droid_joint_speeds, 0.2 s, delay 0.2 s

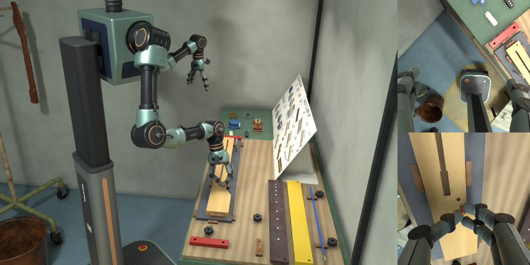R joints -24 18 107 2 -82 55, 290 -380 81, 3 -26 -96, 67 -71 21, 0, tips 0 -9 144, 12 6 146, -12 3 145. L joints 38 -8 75 -6 -114 92, 594 182 304, 0 0 -100, 0 -100 0, 126, tips 0 75 145, 12 -74 147, -12 -74 147. Torso joints 918. Base. Camera -605 -1371 936, 55 72 -42, 79 -61 0

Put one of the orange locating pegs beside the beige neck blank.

[0.00, -0.01, 0.01, -0.02, -0.01, 0.00, 1.00, 0.000, 0.000, 0.000, 0.000, 0.000, 0.000, 0.000, 0.000, 0.000, 0.00, 0.01, 0.00, 0.01, 0.00, 0.00, 0.00, 0.000, 0.000, 0.000, 0.000, 0.000, 0.000, 0.000, 0.000, 0.000, 0.000, 0.000, 0.000, 0.00]
